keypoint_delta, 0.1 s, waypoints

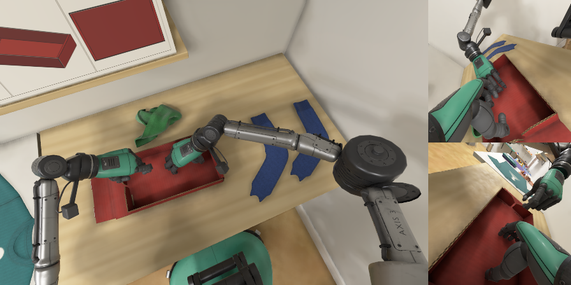R -90 660 184, -1 100 1, -94 -1 -34, 81, tips 16 -3 124, 21 92 125, 4 95 125, -13 95 122, -28 95 107. L -232 598 137, 8 100 2, -94 8 -32, 22, tips 17 -21 106, 17 -73 107, 6 -43 74, -10 -40 66, -21 -39 60. Base. Camera 676, 0 93 38, 100 0 0

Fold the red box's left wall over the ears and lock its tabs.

R502519500501498497510502500t499504500i500502500m500498501r500501500l500501500 L499502502496500498504500502t500499500i500502500m500500500r500501499l500500500 B500500500
